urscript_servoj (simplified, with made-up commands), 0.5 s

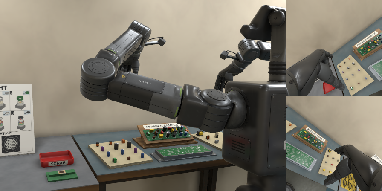R joints 128 41 -92 123 84 -88 82, 423 -112 1076, 0 0 -100, 100 0 0, 96, tips 15 -12 123, 21 106 124, 4 106 125, -13 107 122, -28 104 102. L joints 117 63 -79 107 83 -89 43, 485 300 1113, 0 0 -100, -100 0 0, 71, tips 15 12 123, 15 -104 124, 6 -44 76, -10 -40 70, -21 -39 62. Torso joints 233. Camera -658 727 1301, 90 -38 -19, -38 -92 6
right: servoj([2.2268, 0.7186, -1.6081, 2.1449, 1.4660, -1.5278, 1.4294])
right: rq_move(0)
right: set_thumb([0.015, -0.012, 0.123])
right: set_index([0.021, 0.106, 0.124])
right: set_middle([0.004, 0.106, 0.125])
right: set_ring([-0.013, 0.107, 0.122])
right: set_little([-0.028, 0.104, 0.102])
left: servoj([2.0460, 1.1052, -1.3818, 1.8721, 1.4430, -1.5582, 0.7574])
left: rq_move(66)
left: set_thumb([0.015, 0.012, 0.123])
left: set_index([0.015, -0.104, 0.124])
left: set_middle([0.006, -0.044, 0.076])
left: set_ring([-0.010, -0.040, 0.070])
left: set_little([-0.021, -0.039, 0.062])
set_torso([0.233])

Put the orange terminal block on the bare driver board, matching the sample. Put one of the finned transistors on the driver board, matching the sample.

right: rq_move(63)
right: set_index([0.015, 0.106, 0.124])
right: set_middle([0.006, 0.045, 0.079])
right: set_ring([-0.010, 0.040, 0.079])
right: set_little([-0.021, 0.041, 0.082])
left: set_index([0.016, -0.106, 0.124])
left: set_middle([0.006, -0.044, 0.074])
left: set_ring([-0.010, -0.041, 0.067])
left: set_little([-0.021, -0.039, 0.060])
